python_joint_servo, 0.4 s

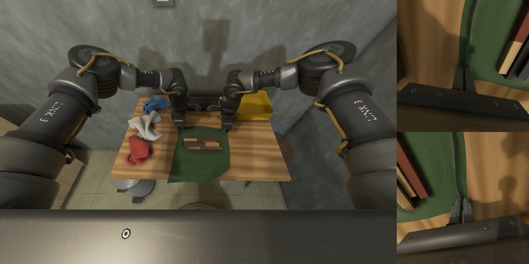R joints 94 12 -121 86 -60 6 78, 549 -134 13, 1 0 -100, 100 -6 0, 5. L joints 92 5 -119 76 -62 8 70, 566 85 13, 1 -1 -100, -100 6 -1, 2. Torso joints 716. Base. Head 0 55. Camera 121 0 601, 57 0 -82, 0 -100 0
right.servo_j([1.638, 0.213, -2.114, 1.502, -1.045, 0.097, 1.357])
right.gripper.move(0.005)
left.servo_j([1.606, 0.088, -2.074, 1.335, -1.081, 0.144, 1.214])
left.gripper.move(0.002)
torso.move(0.716)
base.move(0.000, 0.000, 0.000)
head.move(0.001, 0.961)

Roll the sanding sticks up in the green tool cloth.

right.servo_j([1.636, 0.212, -2.117, 1.490, -1.043, 0.103, 1.348])
right.gripper.move(0.002)
left.servo_j([1.605, 0.085, -2.076, 1.325, -1.081, 0.148, 1.209])
left.gripper.move(0.005)
